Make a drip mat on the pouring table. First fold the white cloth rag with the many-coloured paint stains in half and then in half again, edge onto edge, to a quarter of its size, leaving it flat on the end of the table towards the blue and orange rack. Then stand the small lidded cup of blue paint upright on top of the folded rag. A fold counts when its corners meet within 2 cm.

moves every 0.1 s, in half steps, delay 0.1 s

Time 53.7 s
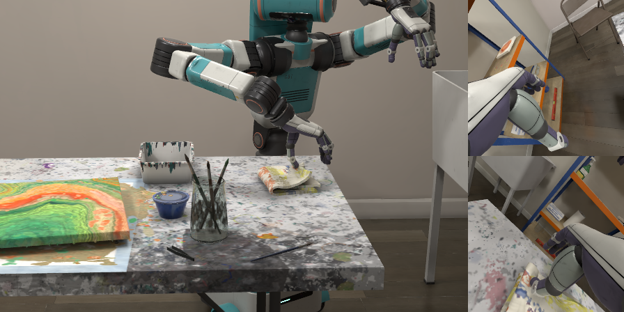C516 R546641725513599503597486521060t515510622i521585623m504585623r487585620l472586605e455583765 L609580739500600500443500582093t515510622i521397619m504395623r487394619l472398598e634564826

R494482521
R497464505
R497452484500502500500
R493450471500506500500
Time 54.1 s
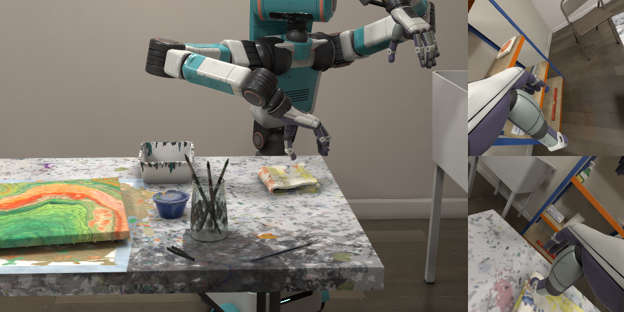C516 R545635726514599502597486520060t515510622i521585623m504585623r487585620l472586605e453582766 L609580739500600500443500582093t515510622i521397619m504395623r487394619l472398598e634564826

R492464467503518501500
R492482467501528504500
R491492459501532504500
R489496451501532502500
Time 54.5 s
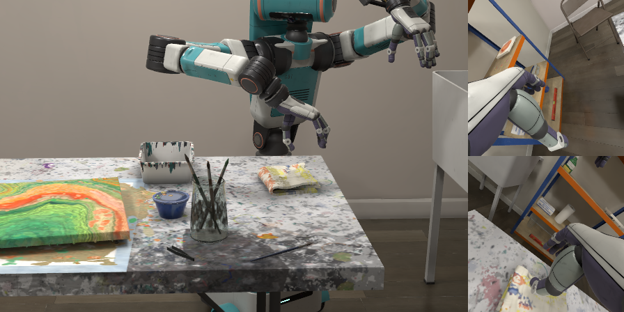C516 R543630718512599502599488502060t515510622i521585623m504585623r487585620l472586605e453580767 L609580739500600500443500582093t515510622i521397619m504395623r487394619l472398598e634564826

R487498445499532503500
R487498445499532504500e505498496
R487496445501532504500
R487498445501534502500
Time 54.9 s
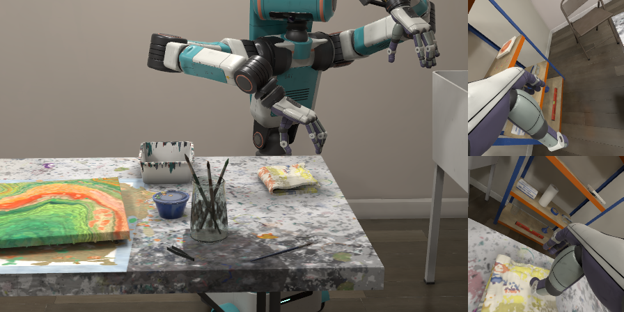C516 R540629705510600499597490477060t515510622i521585623m504585623r487585620l472586605e455579766 L609580739500600500443500582093t515510622i521397619m504395623r487394619l472398598e634564826

R486498443499534503500
R486496443499532504500
R487496445499532504500
R488496447499532503500
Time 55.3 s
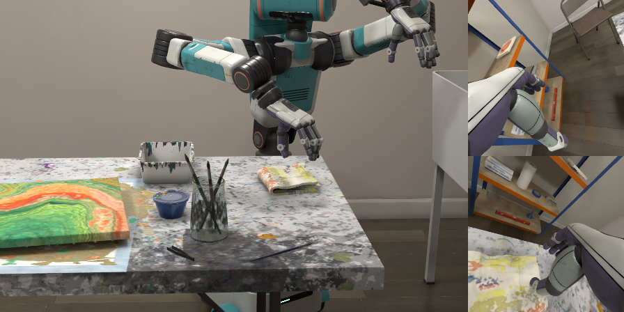C516 R537629693507600498588493453060t515510622i521585623m504585623r487585620l472586605e458576764 L609580739500600500443500582093t515510622i521397619m504395623r487394619l472398598e634564826

R489496451501530502500
R489496457501526502500
R492498467499520503500
R495498477499512503500
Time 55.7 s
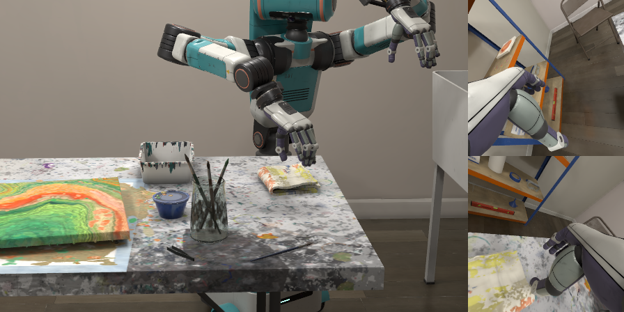C516 R535628683505600497577494437060t515510622i521585623m504585623r487585620l472586605e463573762 L609580739500600500443500582093t515510622i521397619m504395623r487394619l472398598e634564826

R496498489501506502500
hold
hold
hold
R488494495500506500500t500496500i500503500m500504500r500504500l500503499
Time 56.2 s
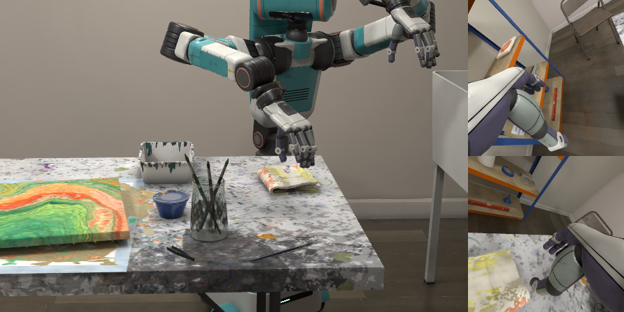C516 R534628681504600497576495435060t515510622i521585623m504585623r487585620l472586605e464573761 L609580739500600500443500582093t515510622i521397619m504395623r487394619l472398598e634564826

R472490490500514500500t500493500i500507499m500507500r500507500l500506498
R457486484498522501500t500490500i500509499m500510500r500510500l500508497
R447482479500526500500t500489500i500510498m500511500r500508500l500508497
R440482475500530500500t500489500i500510498m500511500r500511500l500507496
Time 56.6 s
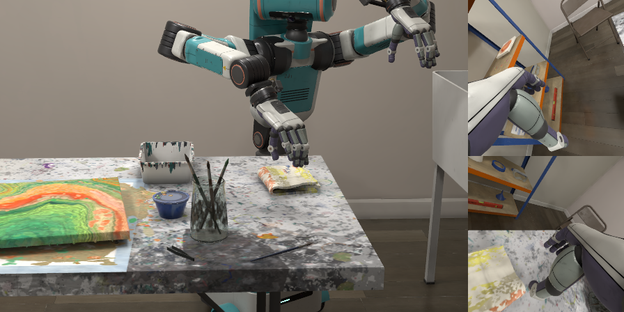C516 R527626678503600496567495426076t515502622i521593622m504593623r487593620l472593603e461572764 L609580739500600500443500582093t515510622i521397619m504395623r487394619l472398598e634564826

R435484472500532500500t500490500i500509497m500510500l500507496
R433484473500532500500
R433486473500534500500
R435490472498534501500r500502500
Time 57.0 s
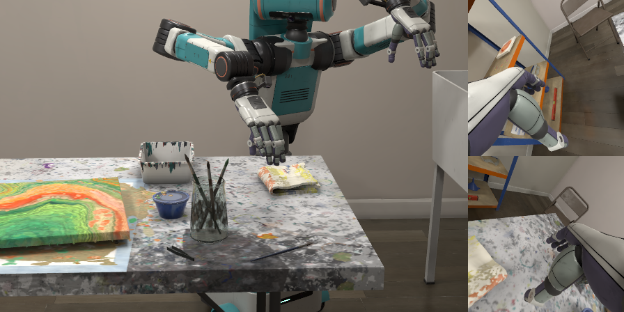C516 R513623672503600496547495412093t515491622i521603619m504604623r487603620l472601599e458571766 L609580739500600500443500582093t515510622i521397619m504395623r487394619l472398598e634564826

R432494471498534501500r500503500
R428498470501532502500
R425498469501532502500
R423504468500534500500
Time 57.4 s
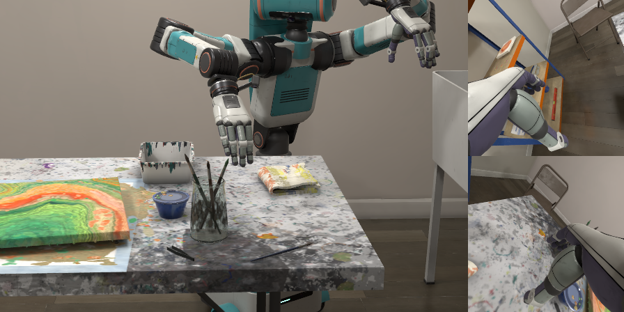C516 R497622665502600495523495403093t515490622i521604619m504605623r487606620l472601599e458570766 L609580739500600500443500582093t515510622i521397619m504395623r487394619l472398598e634564826

R420508466500534500500
R418512465499532503500
R420514466499532503500
R428516470500530500500
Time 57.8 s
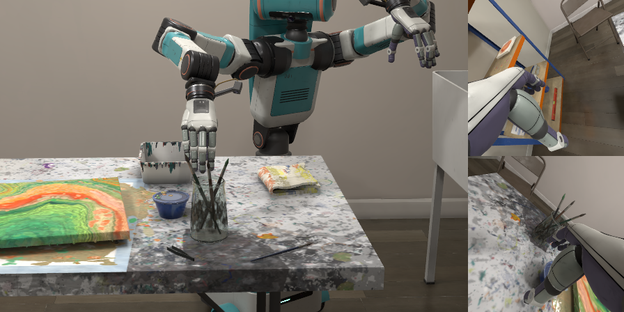C516 R479624658500600495497495400093t515490622i521604619m504605623r487606620l472601599e461572764 L609580739500600500443500582093t515510622i521397619m504395623r487394619l472398598e634564826

R437516474500526500500
R452512480498520501500
R468508485498514501500
R483504493
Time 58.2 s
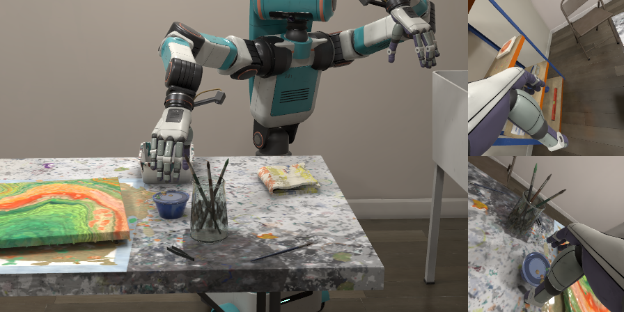C516 R467628652500600495479495402093t515490622i521604619m504605623r487606620l472601599e465575760 L609580739500600500443500582093t515510622i521397619m504395623r487394619l472398598e634564826

R495500497501502502500
hold
hold
R498518501
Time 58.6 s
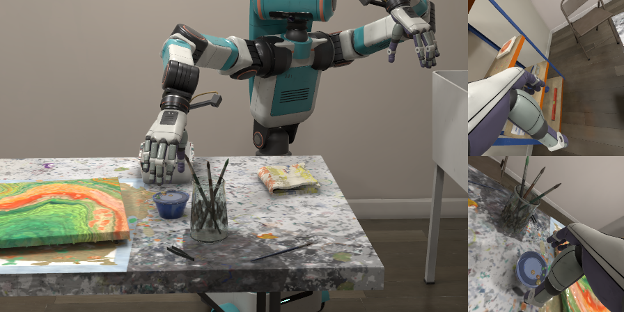C516 R465628652499600495477495403093t515490622i521604619m504605623r487606620l472601599e466575760 L609580739500600500443500582093t515510622i521397619m504395623r487394619l472398598e634564826

R497538499
R499552496
R499554498
R500546500
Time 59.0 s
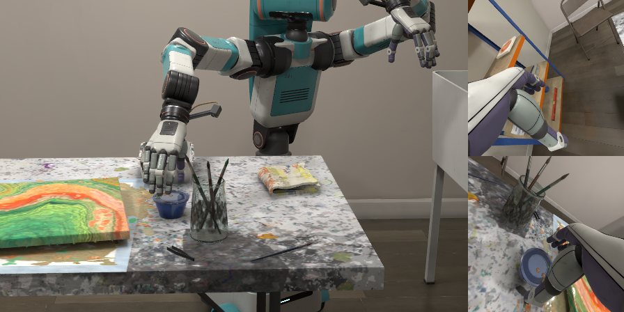C516 R465637651499600496477495403093t515490622i521604619m504605623r487606620l472601599e467579758 L609580739500600500443500582093t515510622i521397619m504395623r487394619l472398598e634564826

R498534501
R500518500
R501506502
hold
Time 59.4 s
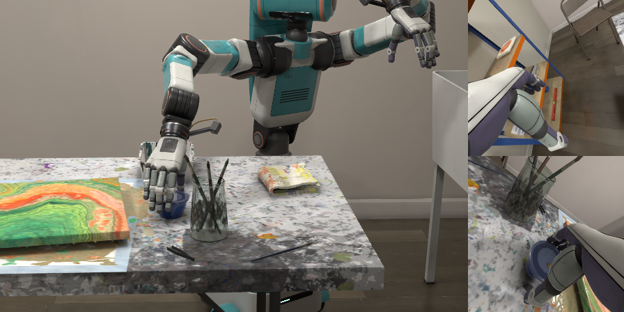C516 R465644651499600495477495403093t515490622i521604619m504605623r487606620l472601599e467581758 L609580739500600500443500582093t515510622i521397619m504395623r487394619l472398598e634564826

hold
Rt500502500i500499501m500499500r501498500l500499501
Rt500506500i500496501m500495500r501495500l500497502
hold
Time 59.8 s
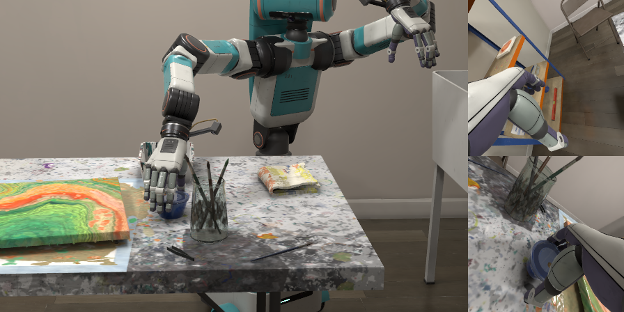C516 R465644651499600495477495403093t515493622i521602619m504603623r488603620l472600599e467581758 L609580739500600500443500582093t515510622i521397619m504395623r487394619l472398598e634564826

Rt500505500m500495500r500496500l500497502
Rt500505500m500495500r500496500l500496502
Rt500505500m500495500r500496500
Rt500505500m500495500r500496500l500496502
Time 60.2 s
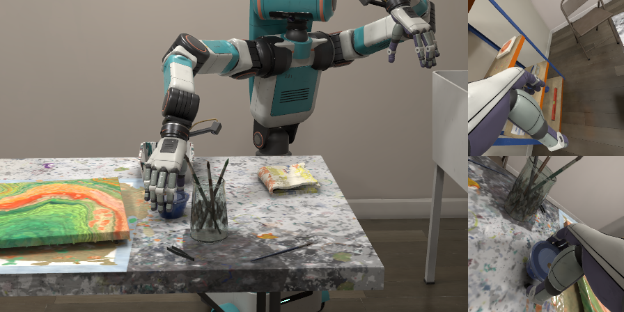C516 R465644651499600495477495403084t515499622i521600620m504597623r488598620l472595602e467581758 L609580739500600500443500582093t515510622i521397619m504395623r487394619l472398598e634564826

Rt500505500m500495500r500497500l500496502
Rt500504500i500503499m500495500r500497500
Rt500504500i500504499m500495500r500497500l500496502
Rm500495500r500497500l500496501
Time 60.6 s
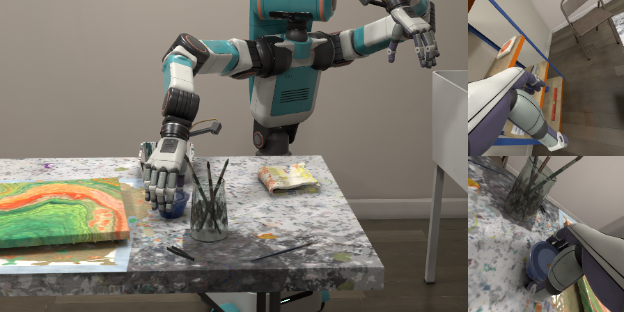C516 R465644651499600495477495403077t515504622i521602619m504591623r488594620l472591604e467581758 L609580739500600500443500582093t515510622i521397619m504395623r487394619l472398598e634564826

Rt500503500m500495500r500497500l500496501
Rm500495500r499497500l500497501
Rt500501500i500498501m501500500r499500500l500504499
Rt500506500i500496501m500499500
Rt500511500i500494502m500498500
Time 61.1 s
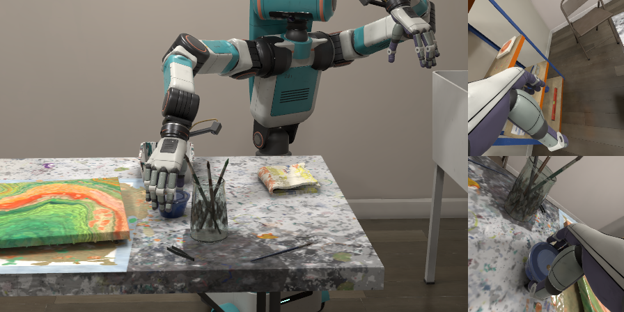C516 R465644651499600495477495403075t516505622i521603619m504588623r487591620l472589604e467581758 L609580739500600500443500582093t515510622i521397619m504395623r487394619l472398598e634564826

hold
Ri500496501m500495500r500499500l500499500
Rt499509500m500492500r500498500
hold
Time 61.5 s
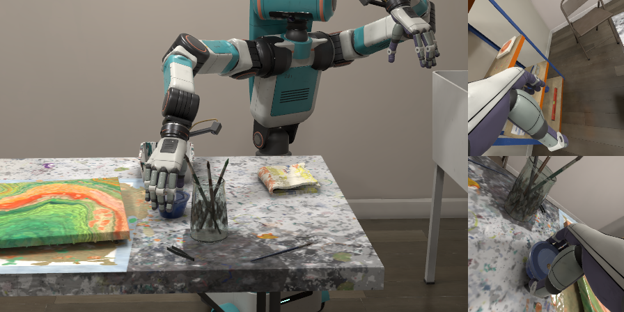C516 R465644651499600495477495403070t516508622i522598621m504589623r487591620l472591604e467581758 L609580739500600500443500582093t515510622i521397619m504395623r487394619l472398598e634564826

hold
R503482503t500513498i499495501m501489499r500499500l500499501
R506462506t500514498r500495500l500496502
R514442512
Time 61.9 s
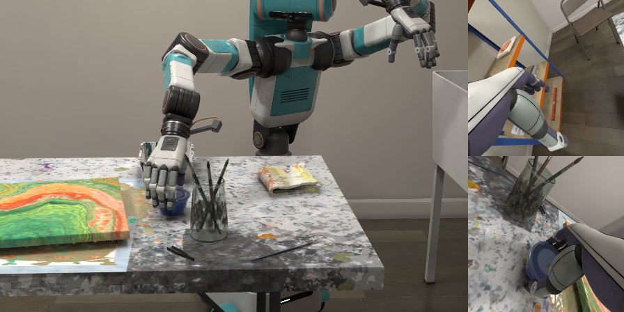C516 R466640652499600495477495403067t516510622i521595621m504588623r487589620l472589604e466579759 L609580739500600500443500582093t515510622i521397619m504395623r487394619l472398598e634564826

R525432519
R542434533
R556444545
R565462553
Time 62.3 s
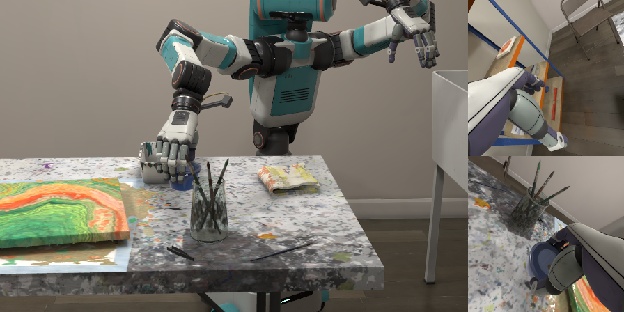C516 R475626658499600495477495403066t516510622i521594621m504588623r487585620l472586605e461570765 L609580739500600500443500582093t515510622i521397619m504395623r487394619l472398598e634564826

R572480557
R575492560
R575494560i501498501
R575496560
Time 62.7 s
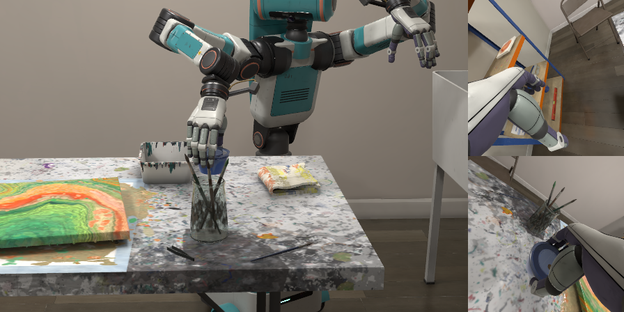C516 R491624671499600495477495403066t516510622i521595622m504588623r487585620l472586605e457564769 L609580739500600500443500582093t515510622i521397619m504395623r487394619l472398598e634564826

R575496560
R575496560t499511500
R575494560
R575494560
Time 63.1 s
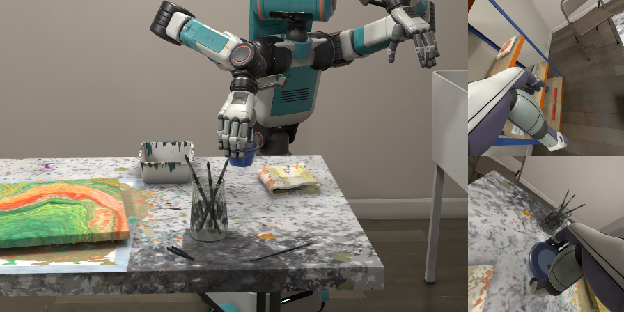C516 R508623685498600495477495403067t515510622i522595622m504587623r487585620l472586605e458559771 L609580739500600500443500582093t515510622i521397619m504395623r487394619l472398598e634564826

R575496560
R575500560
R573506559
R564520551
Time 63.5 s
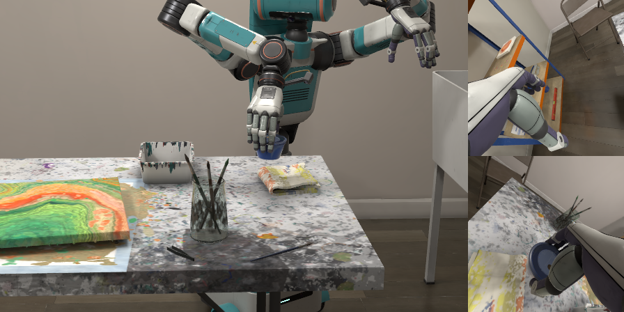C516 R524624698498600495477495403067t515509622i522595622m504587623r487585620l472586605e465553770 L609580739500600500443500582093t515510622i521397619m504395623r487394619l472398598e634564826

R552532540
R533538525t500513499i499499500
R517534514
R504520507
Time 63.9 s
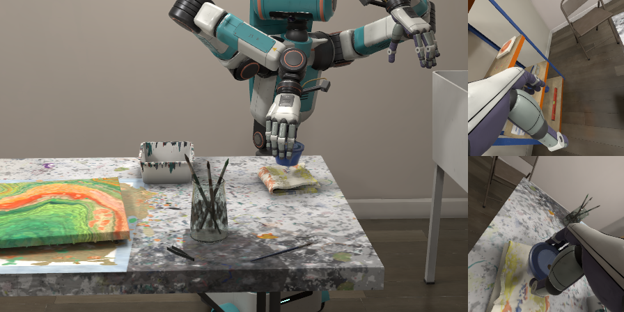C516 R533631704498600495477495403067t515510622i521595622m504587623r487585620l472586605e471552767 L609580739500600500443500582093t515510622i521397619m504395623r487394619l472398598e634564826

hold
hold
hold
R500508500
R500518500
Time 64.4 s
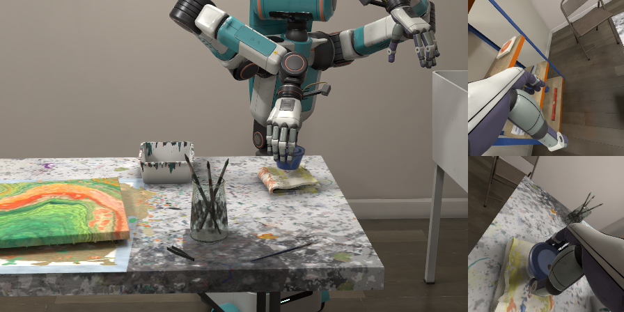C516 R533632704499600495477495403067t515510622i521595621m504587623r487585620l472586605e471553767 L609580739500600500443500582093t515510622i521397619m504395623r487394619l472398598e634564826

R499522498
R499520498
R500516500
R501514502
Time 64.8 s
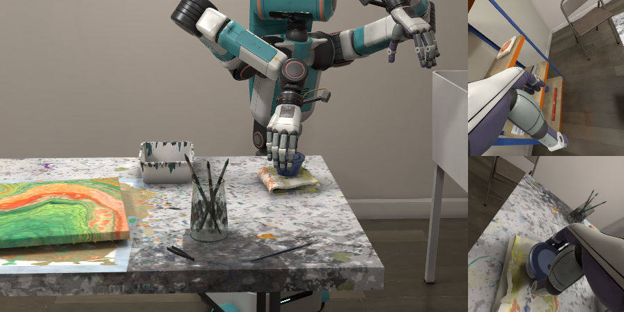C516 R533637704499600495477495403067t515510622i521595621m504587623r487585620l472586605e473555765 L609580739500600500443500582093t515510622i521397619m504395623r487394619l472398598e634564826

R500508500
hold
hold
R499498503
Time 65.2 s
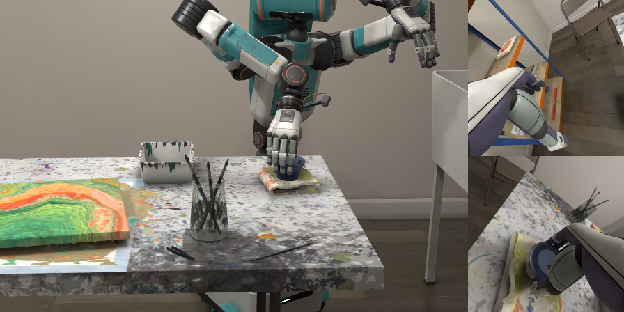C516 R533639704499600495477495403067t515510622i521595621m504587623r487585620l472586605e473555765 L609580739500600500443500582093t515510622i521397619m504395623r487394619l472398598e634564826

Rt500509499i500499500m500493499
Rt500503500m500498500
Rt500499500i500501500m500501500
R500498500r500501500l500501500
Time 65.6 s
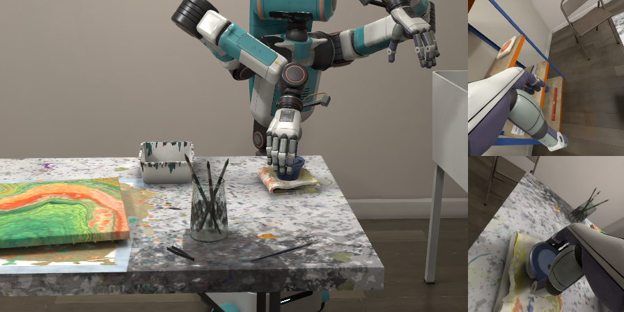C516 R533639704499600495477495403069t516508622i521596621m504588623r487585620l472586605e473555765 L609580739500600500443500582093t515510622i521397619m504395623r487394619l472398598e634564826

Rt500499500i500501500m500501500r500502500
Ri500501500m500501500l500502499
Rt500497500i500503499m500503500r500504500l500503499
Rt500490500i500506498m500509500r500509500l500507497
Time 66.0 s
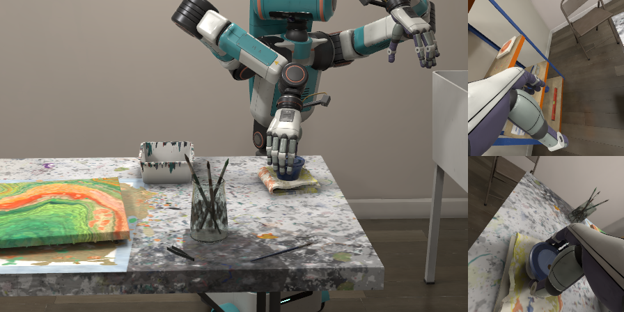C516 R533639704499600495477495403072t515507622i521598621m504590623r487588620l472588605e473555765 L609580739500600500443500582093t515510622i521397619m504395623r487394619l472398598e634564826

Rt500488500i500506498m500511500r500514500l501508497
Rt500487500m500512500r500514500l501508497
Rt500491500r500508500l500507496
Rl499506497
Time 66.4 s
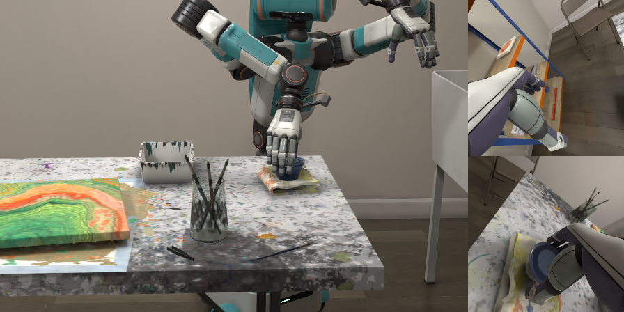C516 R533639704499600495477495403093t515492622i521603619m504603623r487603620l473598601e473555765 L609580739500600500443500582093t515510622i521397619m504395623r487394619l472398598e634564826

Rr500502499
hold
hold
hold
hold
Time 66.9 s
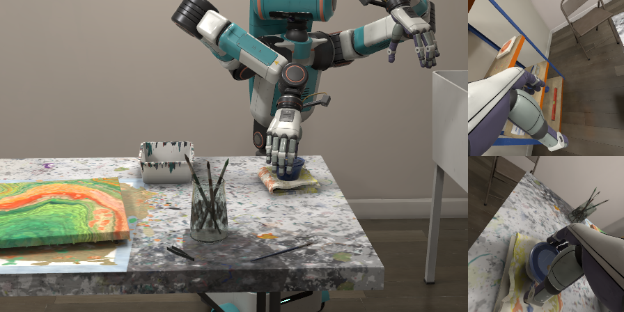C516 R533639704499600495477495403093t515490622i521604619m504604623r487605619l472601599e473555765 L609580739500600500443500582093t515510622i521397619m504395623r487394619l472398598e634564826

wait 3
R500496500
R500482500
R501466502
R499446503
R498430507
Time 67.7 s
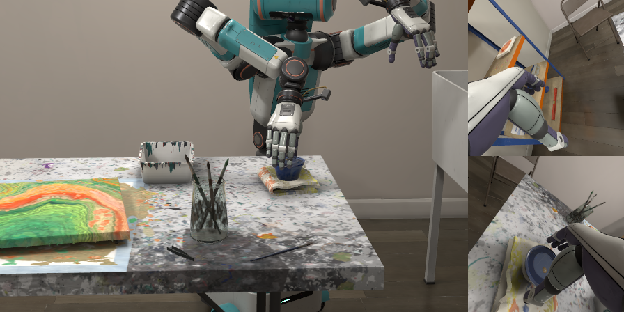C516 R533632704499600495477495403093t515490622i521604619m504604623r487605619l472601599e471553767 L609580739500600500443500582093t515510622i521397619m504395623r487394619l472398598e634564826

R496424528
R495428550
R492440561
R492454561500500500500
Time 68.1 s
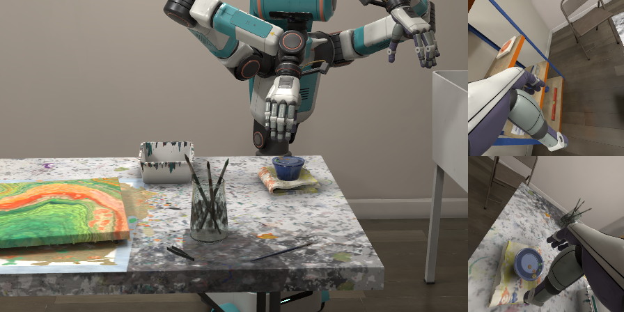C516 R531616713499600495477495403093t515490622i521604619m504604623r487605619l472601599e465548774 L609580739500600500443500582093t515510622i521397619m504395623r487394619l472398598e634564826

R495468550
R496478535
R497488518
R498496507
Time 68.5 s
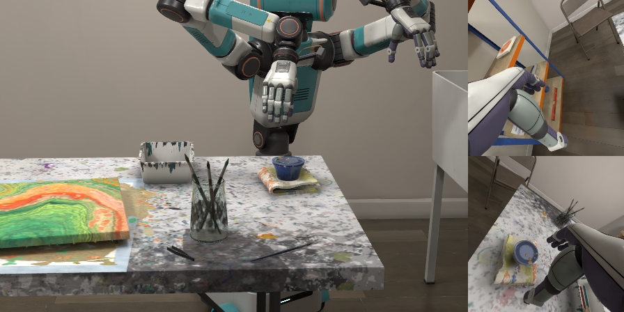C516 R530611721499600495477495403093t515490622i521604619m504604623r487605619l472601599e461546778 L609580739500600500443500582093t515510622i521397619m504395623r487394619l472398598e634564826

hold
hold
hold
hold
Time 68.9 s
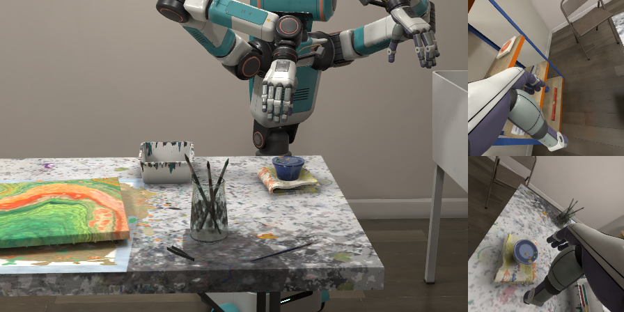C516 R530611721499600495477495403093t515490622i521604619m504604623r487605619l472601599e461546778 L609580739500600500443500582093t515510622i521397619m504395623r487394619l472398598e634564826

hold
hold
hold
hold
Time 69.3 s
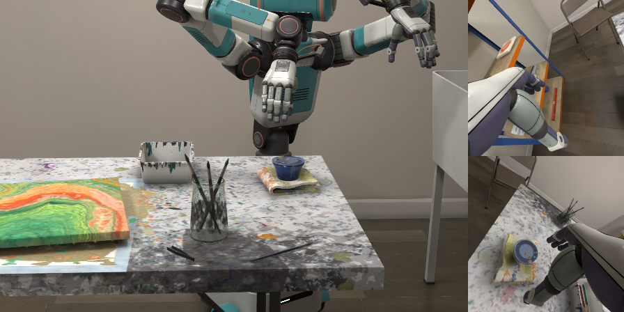C516 R530611721499600495477495403093t515490622i521604619m504604623r487605619l472601599e461546778 L609580739500600500443500582093t515510622i521397619m504395623r487394619l472398598e634564826

done
